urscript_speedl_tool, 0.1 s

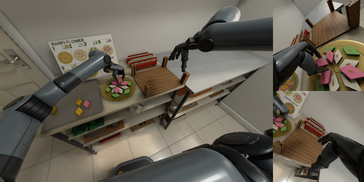R 222 269 442, 0 100 0, -25 0 97, 96, tips 17 -13 122, 29 106 123, 6 107 125, -18 107 121. L -124 444 524, 0 100 0, -80 0 -59, 16, tips 16 -23 123, 25 -65 125, 6 -45 65, -13 -42 59. Camera 498, 0 74 67, 100 0 0

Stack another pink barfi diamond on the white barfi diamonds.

speedl(in_tool([0.000, 0.000, 0.000, 0.00, 0.00, 0.00]), a=5) # right
rq_move(0) # right
set_thumb([0.000, 0.000, 0.000]) # right
set_index([0.000, 0.000, 0.000]) # right
set_middle([0.000, 0.000, 0.000]) # right
set_ring([0.000, 0.000, 0.000]) # right
speedl(in_tool([-0.002, 0.000, 0.028, 0.00, 0.00, 0.00]), a=5) # left
rq_move(254) # left
set_thumb([0.000, 0.000, 0.000]) # left
set_index([0.000, 0.000, 0.000]) # left
set_middle([0.000, 0.000, 0.000]) # left
set_ring([0.000, 0.000, 0.000]) # left
